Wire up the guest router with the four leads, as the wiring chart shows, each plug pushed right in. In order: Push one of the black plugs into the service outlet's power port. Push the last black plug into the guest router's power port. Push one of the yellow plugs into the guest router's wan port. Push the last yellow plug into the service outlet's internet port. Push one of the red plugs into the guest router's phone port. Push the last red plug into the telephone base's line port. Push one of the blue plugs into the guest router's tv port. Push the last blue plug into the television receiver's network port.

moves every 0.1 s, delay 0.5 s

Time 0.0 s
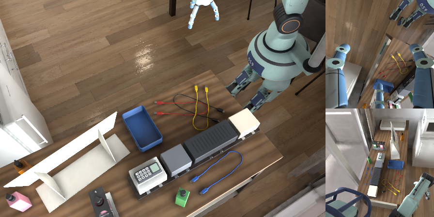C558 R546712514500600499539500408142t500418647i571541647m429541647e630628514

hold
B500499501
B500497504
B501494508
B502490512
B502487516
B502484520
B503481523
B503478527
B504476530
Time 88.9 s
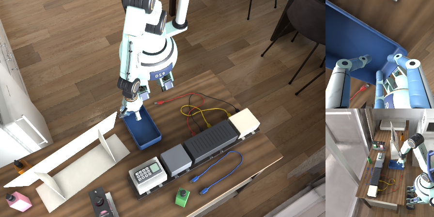C558 R464784425500600500452500588043t500470646i526514647m474515647e482643459

R502485495500500500500
R501477498
R500475500
R500478500
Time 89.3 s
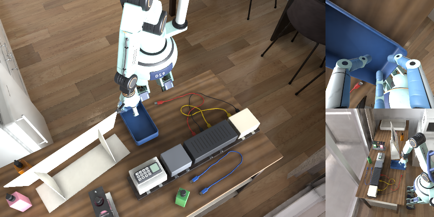C558 R462783429500600500452500588044t500470646i526515647m474515647e481642460

R500487500
hold
hold
hold
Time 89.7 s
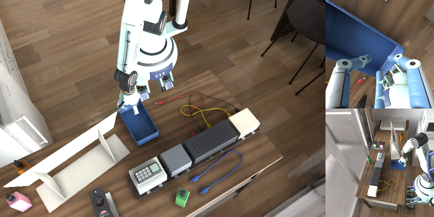C558 R463774427500600499452500588044t500470646i526515647m474515647e483637467

R500499497499494503500t500497500i503501500m497502500
R500497494499487506500
R500495492498480509500
R499494490497474511500
R499493489497472512500
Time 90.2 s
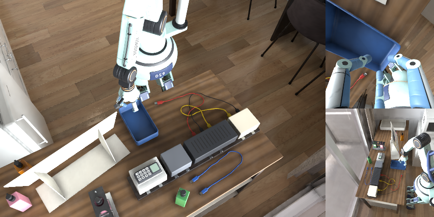C558 R463771427500600500452500588044t500470646i526515647m474515647e484636470

R499493489498472513500
R499493489499472514500
R499494489501473515500
R499494489503473516500
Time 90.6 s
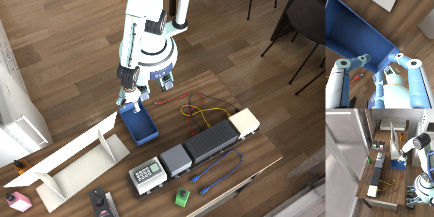C558 R463770425490599496433496574050t500467646i528516647m471516647e488635472

R498493489504473516500
R498493489504473517500
R499494489504474517500
R499494489506475517500
